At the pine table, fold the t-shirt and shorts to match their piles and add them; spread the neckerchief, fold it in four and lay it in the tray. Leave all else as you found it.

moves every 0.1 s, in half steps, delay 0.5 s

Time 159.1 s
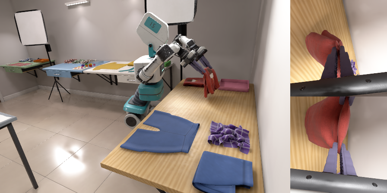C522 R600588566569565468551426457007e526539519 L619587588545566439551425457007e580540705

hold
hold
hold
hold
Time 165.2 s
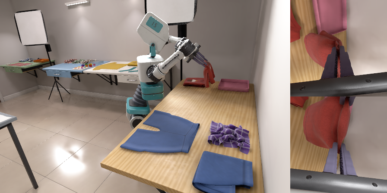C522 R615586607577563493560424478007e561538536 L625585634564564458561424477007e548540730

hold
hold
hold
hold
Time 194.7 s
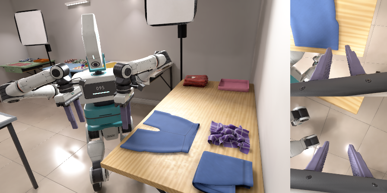C522 R417605438510599498482500402050e339561446 L475608437495600501483500401035e521545498

B505501564
B505501560
B504500555
L498500500 B503500549
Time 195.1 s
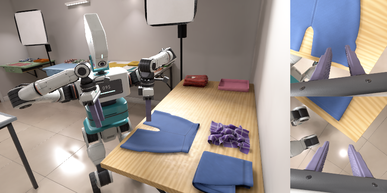C522 R440605438510599500503500400050e359561431 L497608449495600500504500400035e528545516

B503500542
B503500536
B503500530
R498500500 B502500523
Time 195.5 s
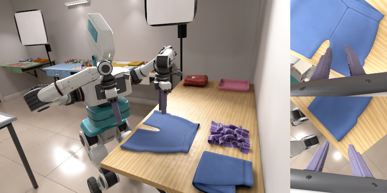C522 R463605443510599502525500403050e389561418 L516608467495600499525500403035e533545541

L500500498 B501500515
R499500498 L499500498 B500500508
hold
hold
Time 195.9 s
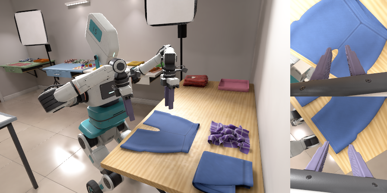C522 R474605448510599503536500407050e404561415 L525608477495600499536500407035e532545553

hold
hold
R504500517502496500500 L510500500499506496500
R512502536502492499496 L522502501498512491500
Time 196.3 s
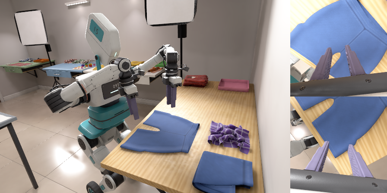C522 R477605450510599504539500408050e407561414 L527608480495600498539500408035e532545556

R518504554504488499500 L534504502496518489500
R520506564506484499494 L541504501497522487500
R523506569507484497500 L543506502497524485500
R523508571507484497500 L541510501495524485500
R525512571505484497500 L539512501495522485500
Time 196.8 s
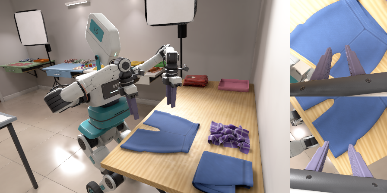C522 R478605452510599505540501409050e409561415 L528609480498600498536499407035e532545557

R525514567505484497495 L539512501497522485500
R524516567507484497500 L537512500497522485500
R524518567507484497500 L533514499497522485497
R524518567505484495500 L533514499497520487500
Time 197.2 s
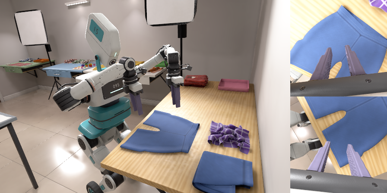C522 R482606464510599509549503413044e416561417 L536610481506600496522495403035e533546558

R524518567505484495496 L531516501499520487500
R526520566505486495500 L527516500499520485500
R526520566505486495500e538506529 L525518498497518485500
R524522565505484495500e534506528 L525520498497518487500
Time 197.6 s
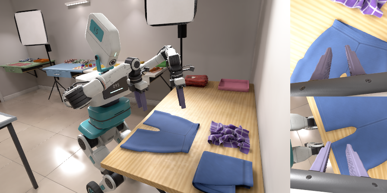C522 R488609482510598515561506421039e429563423 L545613481517598491501490400035e535548562

R524526563505486495500 L523522499499518487500
R525530561505486495500 L521524499499518485500
R525532561506486493497 L519526498499518485500
R523534559506486491500 L519528498501516488500
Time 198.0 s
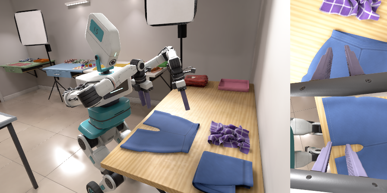C522 R493614496511597520570506429035e438564429 L552616481526596486485490402032e537550565

R524536557504488491500 L517530498503516488500
R524538557504488491500 L515532497501516488500
R522540554504488493496 L513532497501514488497e504508501
R520538548504488493500 L511530498503512488497e501502496
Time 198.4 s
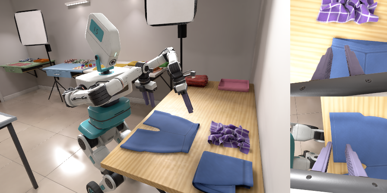C522 R499620511512596525578506438035e446568436 L557622480533592481470491405032e538553568

R517534541504490493500 L509526498502510490497
R513524532503494495500 L506520499501508494500
R510516521503496497500 L502514499501506496500
R504508509 L500508500
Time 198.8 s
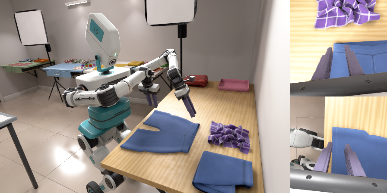C522 R504628523515594529584503446030e452573443 L560628480539589477458495409032e540555569

R500502502500500498500
hold
R500500500
L502500499
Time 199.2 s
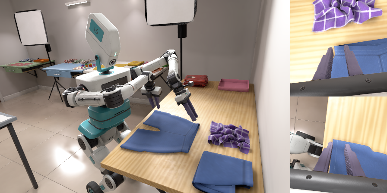C522 R508635532517593532588501452030e456577447 L562634479543587476451500413029e540556568

R502506500 L503506497
R501510502 L501512496500500500503
R503516505 L503520495
R505520505 L504524491
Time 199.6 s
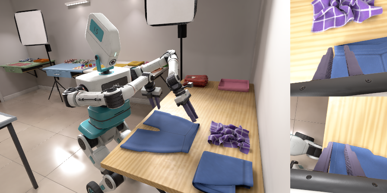C522 R508636532518593533588500452030e455577447 L562634479543587476451500413029e540556568

R505522503 L504524491
R503518503 L504518493
R503512503 L503514495
R501508502 L503510495
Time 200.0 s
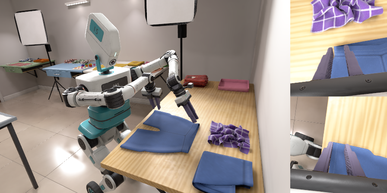C522 R508637533518593533588500452030e456578448 L562636479543587476451500413029e541558567

R502506500
hold
R500500500
hold
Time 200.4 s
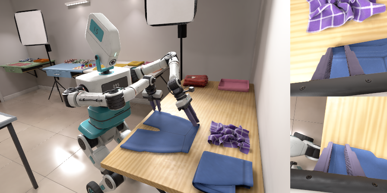C522 R509641534518593533588500452030e457580448 L563641477543587476451500413032e541560565

hold
R500502500 L500502500
R502504500 L502504499
R501506502
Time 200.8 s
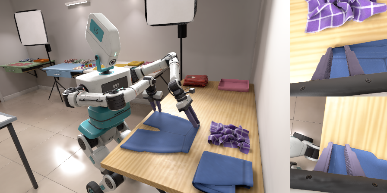C522 R509642534518593533588500452030e457580449 L564642476543587476451500413032e541560564

R501506502
R500508502 L502504500
L502506499
R500506502 L502506499
R500506502500500500497 L502506499500500500497
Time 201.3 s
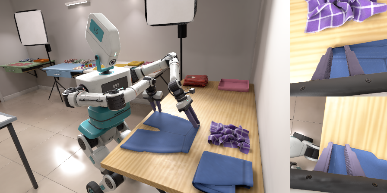C522 R510643534518593533588500452030e457581449 L564642476543587476451500413032e541560564

hold
hold
R500506500500500500496
R500506500500500500509
L504506501
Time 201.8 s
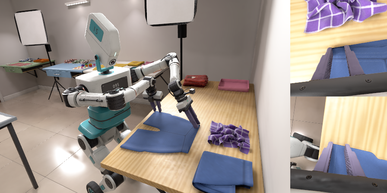C522 R510643534518593533588500452030e457581449 L564643476543587475451500413032e541561564

R500508500500500500497 L504508501500500500497
L502506500
R500506500
L502508500
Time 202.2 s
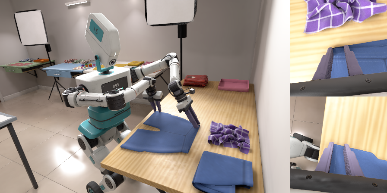C522 R510643534518593533588500452027e457581449 L564643476543587475451500413029e541561564

R502508500500500502497 L502508500502500500497
hold
R500506498 L502506500500500500497
hold
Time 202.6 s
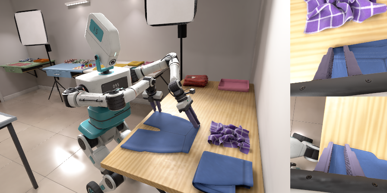C522 R510643534518592533588500452024e457581449 L564643476543586475451500413026e541561564

R502508499498500500497 L502508500502500500497
R502506499498500500508
R500506498500500500497 L502508500500498500497
hold
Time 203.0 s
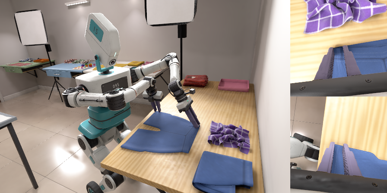C522 R510643534518593533588500452021e457581449 L564643476543587475451500413021e541561564

R502508499
R502508499498500500507
R500506498498500500497 L500508500502500500497
hold
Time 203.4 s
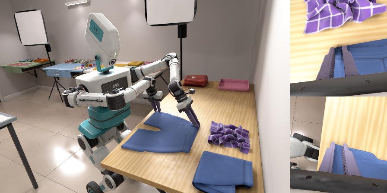C522 R510643534518593533588500452019e457581449 L564643475544586475451500413016e541561563

R502508499
hold
R500506498
hold
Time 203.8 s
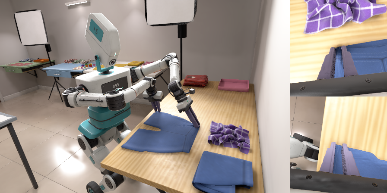C522 R510643534518593533588500452016e457581449 L564643475544586475451500413014e541561563

R500508498500500500493 L502510500500500502493
R500508498500500502493 L502508500500500500493
L500508500502500500493
hold
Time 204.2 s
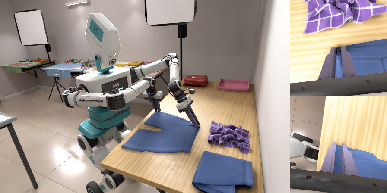C522 R510643534518593533588500452014e457581449 L564643475544586475451500413014e541561563

hold
hold
hold
hold
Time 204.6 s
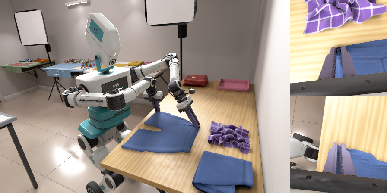C522 R510643534518593533588500452008e457581449 L564643475544586475451500413009e541561563

hold
hold
L501510502
hold
hold
hold
hold
hold
L501508502
hold
hold
L501510502
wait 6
L501508502
hold
hold
L502510500
hold
L501508502
hold
hold
hold
hold
L501510502
hold
hold
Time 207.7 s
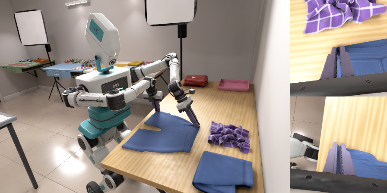C522 R510643534518593533588500452008e457581449 L564643475544586475451500413009e541561563

hold
hold
L501508502
hold
hold
hold
L501510502
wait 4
L501508502
R502508499 L500508500
hold
R503508497 L500510498
hold
L500508500
hold
hold
R500494498 L500502500
R501478496 L498494500
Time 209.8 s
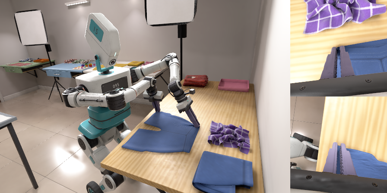C522 R510643534518593533588500452008e457581449 L564643475544586476451500413009e541561562

R499460496500498498500 L499482498
R496448493 L499472496
R493444488 L497470493
R493444486502500500495 L497472493498500500500
R493456486 L497476493
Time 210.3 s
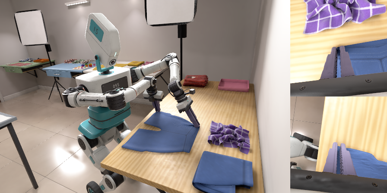C522 R511641534517593533588500452007e457580449 L564642475544587476451500413008e541561563

R496478493500500500500
hold
L500500500
R500500500 L500500500
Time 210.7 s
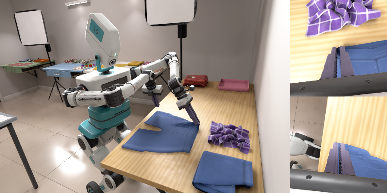C522 R509629531518592534588500453004e455574447 L563636474544586475451500413008e540559563

hold
hold
R507510497495500503513
R513518495491500504536
R517528496488500506500
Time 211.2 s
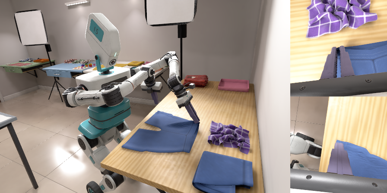C522 R509626530518592534588500453000e454573446 L563634473544586475451500413008e540558563

R520536494488502507540
R519540496491502504536
R517540498496500501500
R513536499
R510532500
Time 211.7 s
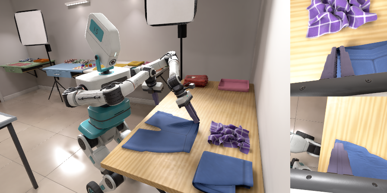C522 R511628530516594530588500453000e456573450 L563634473544586475451500413008e540558563

R506524501
R503518503
hold
hold
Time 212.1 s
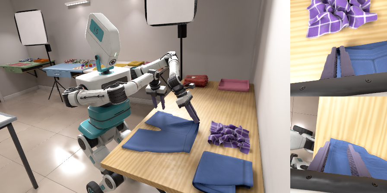C522 R514636529513596524588500452045e459575454 L563634473544586475451500413008e540558563

hold
R500502500
R500504500
R500506500
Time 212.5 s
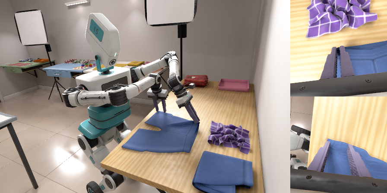C522 R516642529513596524588500452045e459578455 L563634473544586475451500413008e540558563

R501506502
R501506502
R501508502
R500508502
R500508502
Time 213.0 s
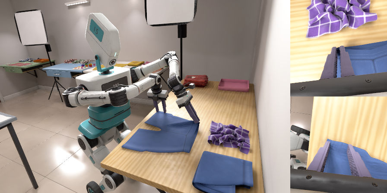C522 R516642529513596524588500452045e459579455 L563634473544586475451500413008e540558563

R500508500500500500494
hold
hold
hold
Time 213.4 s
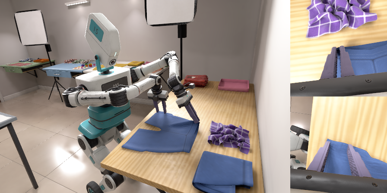C522 R516643530513596525588500452045e460579455 L563634473544586475451500413008e540558563

hold
R500506500
R500506500498500500493
R502508500
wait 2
R500506500500500500493
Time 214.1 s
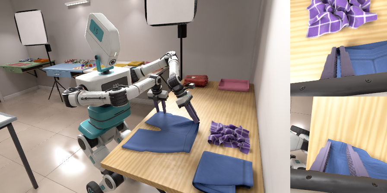C522 R516643530513596525588500452040e460579455 L563634473544586475451500413008e540558563

hold
hold
R502508500
R502508499500500500493
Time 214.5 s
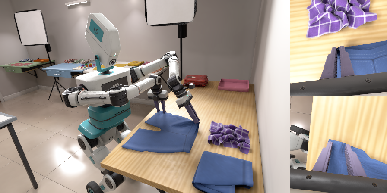C522 R516643530513596524588500452033e460579455 L563634473544586475451500413008e540558563

hold
hold
hold
R500506498500500500493
R500508498
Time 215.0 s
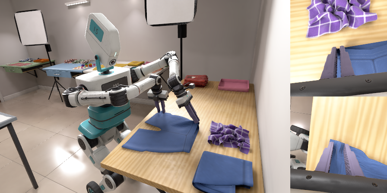C522 R516643530513596524588500452021e460579455 L563634473544586475451500413008e540558563

R500508500
hold
R500508500500500502493
R502508500500500500493
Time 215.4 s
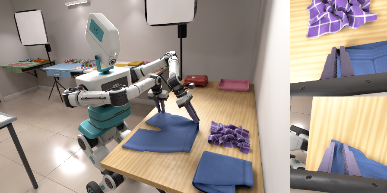C522 R516643530513596524588500452014e460579455 L563634473544586475451500413008e540558563

R500508500500500500495
R500508500500500500495
R500508500500500500495
hold
R498508501500500502500
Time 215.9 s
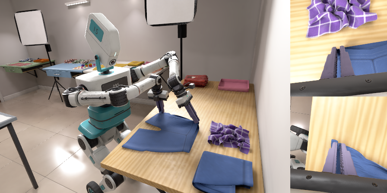C522 R517643530513596525588500452009e460579455 L563634473544586475451500413008e540558563

hold
hold
R500508500500500502490
hold
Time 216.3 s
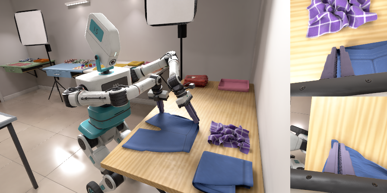C522 R517643529514596525588500452004e460579455 L563634473544586475451500413008e540558563

hold
hold
hold
hold
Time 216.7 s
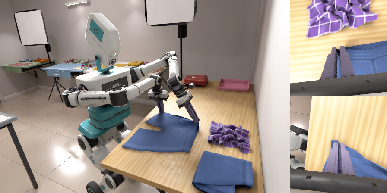C522 R517643529514596524588500452004e460579455 L563634473544586475451500413008e540558563

hold
R503496497502500499500
R509480490505500497500 L502500500
R512460484507500497500 L502500500
R508448481507500496500 L502500500
R503442480507500496500 L502498500
R497442479507498496500 L499494498
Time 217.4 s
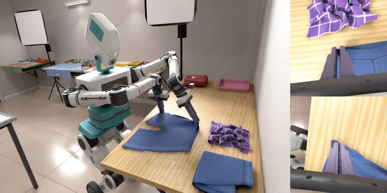C522 R517643529514596525588500452003e459579455 L563634473544586475451500413008e540558563

R493444478507498497500 L496486493
R489444477507500497500 L494478488
R487446476505500497500 L493474486
R484450472505500497500 L490474483498498500500
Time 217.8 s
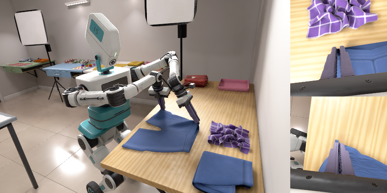C522 R519632525517594530588500452003e457576450 L564634473544586475451500413008e540558563

R483452467507500497500 L490474481499498498500
R481456465507498496500 L490476481
R480460461507498496500 L488478479
R477464458507500497500 L490482479
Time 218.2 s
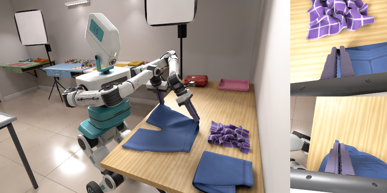C522 R517620520519592535588499453003e452572444 L562630471544586475451500413008e539556561

R475468455507500497500 L489484477
R476472453507500497500 L487484476
R476474451507500497500 L487486476498500500500
R476476451507498497500 L489488477
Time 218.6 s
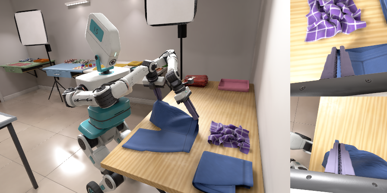C522 R513609512522589539588499453003e446570435 L560624467545586475452499412008e537554558

R474480451507498497500 L487490475
R473484449507500497500 L486492472
R473492449505500497500 L486496472
R473496449505500497500 L485498474
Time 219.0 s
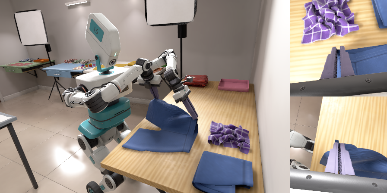C522 R507603501525586544588499453003e437572426 L557621462545586474452499412008e535553553

R473498449507498497500 L485498474499500498500
R473498447507498497500 L486498472
R473500447507500497500 L488498473
R473500447507500496500 L487500475
